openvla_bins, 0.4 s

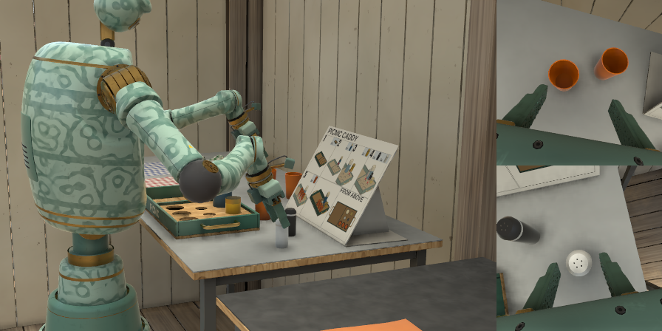R 82 143 1820, 39 86 34, 39 18 -90, 55. L 36 -45 2370, 49 80 36, 38 17 -91, 85. Base. Camera 556, 0 -98 -19

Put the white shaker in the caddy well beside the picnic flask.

133 140 132 128 128 128 120 130 144 153 131 115 120 197 128 128 128
